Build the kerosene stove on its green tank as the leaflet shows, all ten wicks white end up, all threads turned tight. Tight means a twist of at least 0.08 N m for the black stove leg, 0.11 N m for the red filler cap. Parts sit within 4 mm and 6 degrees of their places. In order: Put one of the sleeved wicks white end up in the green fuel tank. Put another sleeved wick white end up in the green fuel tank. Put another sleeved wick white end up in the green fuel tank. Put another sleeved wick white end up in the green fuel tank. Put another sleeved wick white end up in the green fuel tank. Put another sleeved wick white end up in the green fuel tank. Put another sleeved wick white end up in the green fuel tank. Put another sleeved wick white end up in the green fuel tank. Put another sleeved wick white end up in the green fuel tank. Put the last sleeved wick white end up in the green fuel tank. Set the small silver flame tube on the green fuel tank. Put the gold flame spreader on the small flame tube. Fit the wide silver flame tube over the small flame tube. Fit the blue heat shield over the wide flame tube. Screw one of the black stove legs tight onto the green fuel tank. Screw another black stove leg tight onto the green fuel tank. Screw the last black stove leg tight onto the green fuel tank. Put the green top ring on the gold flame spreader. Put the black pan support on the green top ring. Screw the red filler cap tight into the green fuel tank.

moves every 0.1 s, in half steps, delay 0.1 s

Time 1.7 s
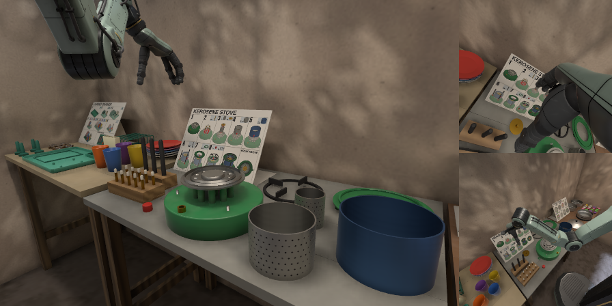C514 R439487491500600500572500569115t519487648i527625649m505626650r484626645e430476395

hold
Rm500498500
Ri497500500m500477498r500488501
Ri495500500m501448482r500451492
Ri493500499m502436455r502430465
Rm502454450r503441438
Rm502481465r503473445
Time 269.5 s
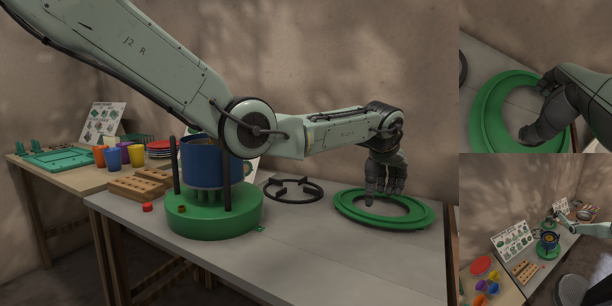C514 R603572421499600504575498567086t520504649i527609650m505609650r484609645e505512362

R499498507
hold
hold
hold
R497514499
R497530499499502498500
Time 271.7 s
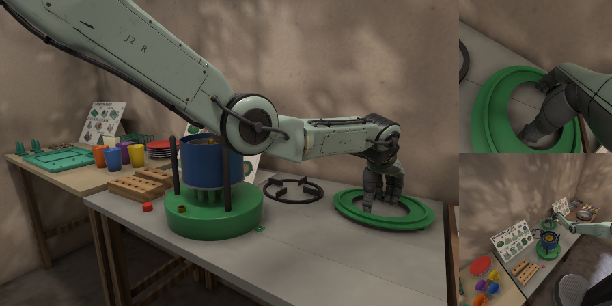C514 R603579422499600504574498567103t518499650i527620651m505621651r485619647e506510363

Rt501475491i501509497m500509498r498514496
Rt503472491i501509497m499510498r498515496
Rt504471491i502510496r497516495
Rt505469489m499510498r497517495
Rt506468489i502511496m499511498r497518494
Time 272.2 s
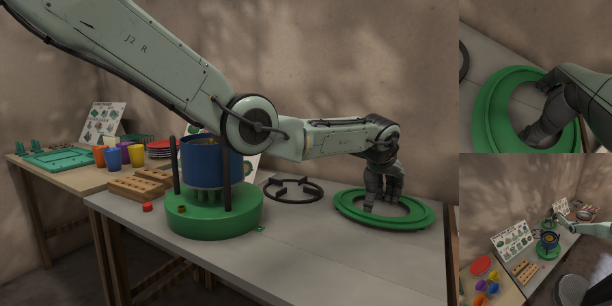C514 R603579422499600504574498567103t517500650i527622650m506623650r485621647e506510363

Rt507467489i502512496m499512498r497519494
R500494500t505466487i502513495r496520493
R500488500t503465486i502513495m499513497r496521493
R501476502t500463485i502513495r496522492
R500462500t502461485m499512497r495522492
R500460500t503460484i503513495m499512497r495522492
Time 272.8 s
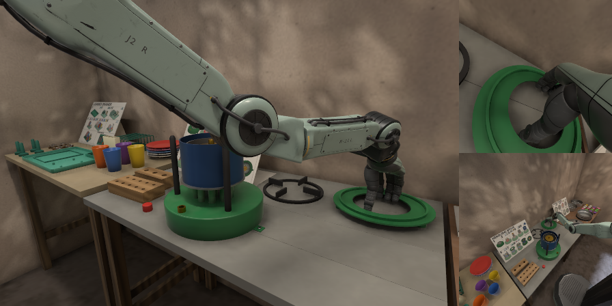C514 R603577422499600504574498567103t517501650i527623649m506624650r485622646e506511363

R500468500t505458483r495522492
R500482500t504456481i503514494m499512497
Rt504454480i503513495r494523491
Rt504453478i503512496m498513497r494524491
Rt506453478i503510497
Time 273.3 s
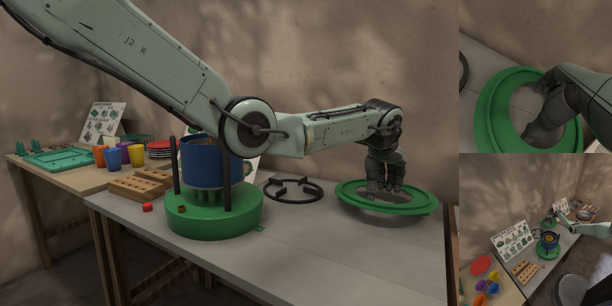C514 R603571422499600504574498567104t513500650i526622649m505624650r485623646e505511362

Rt507453479i504508498r494525490
Rt508454479i504507498m499514497r493526490
Rt509454479i504505499r493527489
Ri504503499
Rt506455480i504502500m498515497r493528489
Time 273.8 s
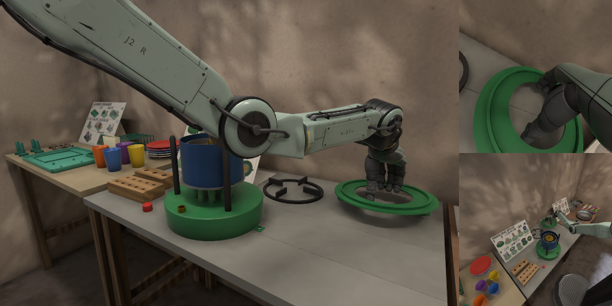C514 R603571422499600504574498567104t513500650i526621649m505624650r485622646e506511362

Rt508455480i504501500r492529488
Rt509456481i504499501m498516497r492530488
R500494500t510456481i504498501m498517496r492531487
R500484500t511456481i504497501e500490500
R500470500i502498501r493532486e498474501
R498456501i500498500m500516496r494533486e498462501
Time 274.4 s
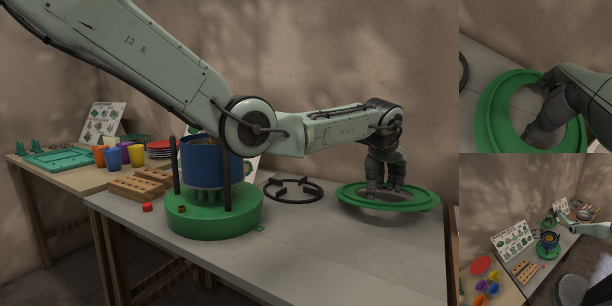C514 R603570422499600504574498567103t512500650i530618651m504625650r483622646e506511362

R497446499t512455481i499502499r494534485e498460501
R499448498i498507498m501517495e500460500
R500456500t513455481i498508498r494535484e500460500
R500460500t512454481i498506499m502516496r495535484e500460500
R500456500t510453480i499505499r495535483e500460500
